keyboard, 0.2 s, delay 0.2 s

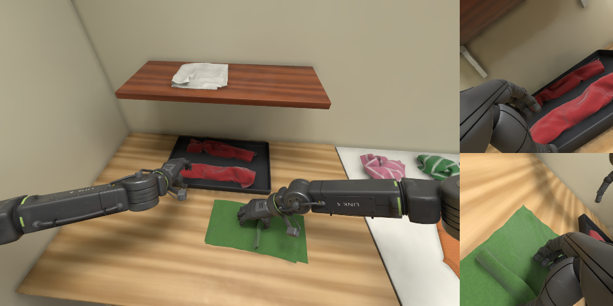R 76 602 283, -1 100 0, -98 -1 19, 62, tips 13 2 104, 18 76 106, 3 77 105, -11 77 102, -23 78 90. L -138 499 395, 21 93 31, -10 34 -94, 46, tips 13 -10 104, 18 -69 105, 3 -69 105, -11 -69 102, -23 -71 92. Base. Head 6 45. Camera 1470, 0 70 71, 100 0 0

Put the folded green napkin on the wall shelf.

R> f5
